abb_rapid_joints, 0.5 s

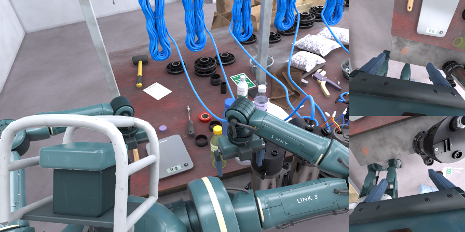R joints 55 107 -27 140 -62 100 -139, 228 -349 301, 0 0 -100, 0 -100 0, 110. L joints 117 3 -107 88 -62 78 -103, 413 -56 258, 0 0 -100, 0 -100 0, 110. Torso joints 390. Camera -281 -129 992, 75 -8 -65, -22 -97 -13
T_ROB_R: MoveAbsJ [54.6,106.5,-27.0,139.7,-61.5,100.4,-138.8], vmax, fine, tool0;
T_ROB_R: g_MoveTo 110.0;
T_ROB_L: MoveAbsJ [116.8,3.4,-106.6,87.6,-62.0,77.9,-102.8], vmax, fine, tool0;
T_ROB_L: g_MoveTo 110.0;
Set_torso [389.6];

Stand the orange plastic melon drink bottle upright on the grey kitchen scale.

T_ROB_R: MoveAbsJ [54.8,106.9,-28.0,140.2,-62.1,99.6,-139.0], vmax, fine, tool0;
T_ROB_L: MoveAbsJ [116.5,3.5,-106.8,87.9,-62.3,77.5,-102.6], vmax, fine, tool0;
Set_torso [410.8];
